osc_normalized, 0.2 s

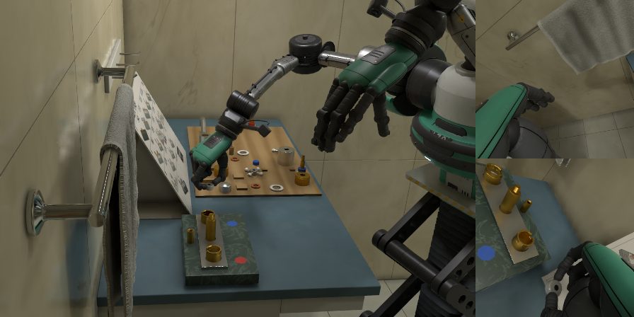R 558 -300 77, 1 -6 -100, 97 26 -1, 10, tips 18 29 107, 18 63 109, 7 45 62, -10 43 56, -22 42 51. L 561 206 402, 0 0 -100, -100 0 0, 96, tips 15 12 123, 21 -106 124, 4 -106 125, -13 -107 122, -28 -104 102. Base. Camera 1053 780 669, -43 -81 -39, -89 45 5

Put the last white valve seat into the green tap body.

[0.107, 0.257, -0.001, 0.000, 0.000, 0.000, 1.00, 0.000, 0.000, 0.000, 0.000, 0.000, 0.000, 0.000, 0.000, 0.000, 0.000, 0.000, 0.000, 0.000, 0.000, 0.000, 0.000, 0.000, 0.000, 0.000, 0.000, 0.000, -1.00, 0.000, 0.000, 0.000, 0.000, 0.000, 0.000, 0.000, 0.000, 0.000, 0.000, 0.000, 0.000, 0.000, 0.000, 0.000, 0.000, 0.000, 0.000]
